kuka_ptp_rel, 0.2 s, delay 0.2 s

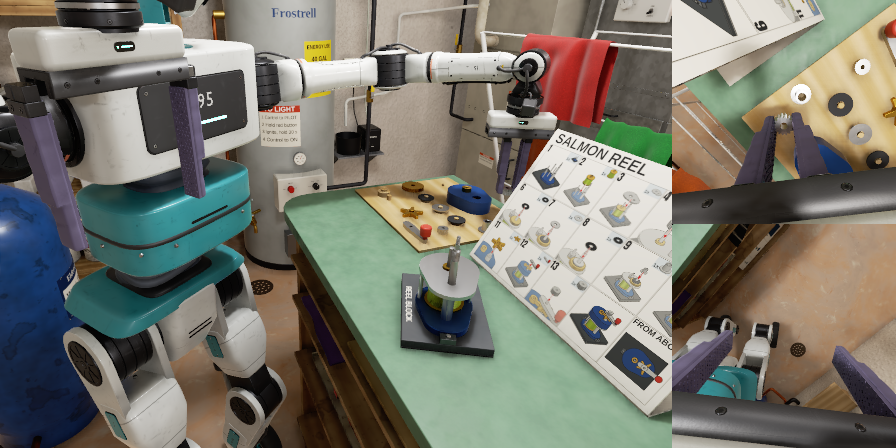R joints -7 136 40 122 -37 86 -130, 297 -226 290, 0 0 -100, 0 -100 0, 128. L joints 95 59 -90 60 -90 95 -66, 527 513 113, 1 0 -100, -92 -40 -1, 21. Torso joints 382. Base. Camera 670 -462 476, -46 76 -45, 85 52 1

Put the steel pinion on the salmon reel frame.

L: PTP_REL {A1 1.54, A2 -0.92, A3 1.37, A4 6.70, A5 1.25, A6 2.61, A7 7.83}
L: GRIP(9.6)
